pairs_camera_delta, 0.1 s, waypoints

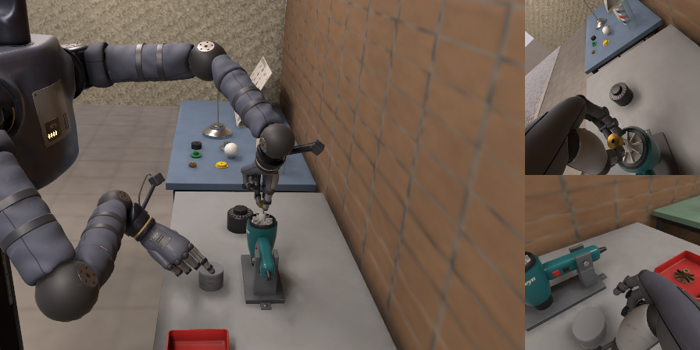R -151 195 1185, 41 55 73, 71 31 -63, 57, tips 15 -3 125, 15 96 125, 6 43 75, -10 40 66, -22 39 59. L 4 66 1254, -6 92 39, 29 39 -87, 13, tips 15 -33 124, 23 -60 125, 7 -62 125, -10 -43 56, -22 -42 51. Camera 735, 5 -92 -39

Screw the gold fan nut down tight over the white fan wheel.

R: position x=+0 y=+0 z=+0 rotation rx=+0.5 ry=+0.0 rz=+0.0 thumb thumb_x=+0 thumb_y=+0 thumb_z=+0 index index_x=+0 index_y=+0 index_z=+0 middle middle_x=+0 middle_y=+0 middle_z=-1 ring ring_x=+0 ring_y=+0 ring_z=-1 little little_x=+0 little_y=+0 little_z=+0 | L: position x=+0 y=+7 z=+3 grip=-12 thumb thumb_x=+1 thumb_y=-22 thumb_z=-8 index index_x=-1 index_y=+8 index_z=-3 middle middle_x=-1 middle_y=+12 middle_z=-5 ring ring_x=+0 ring_y=+0 ring_z=+0 little little_x=+1 little_y=+1 little_z=+1
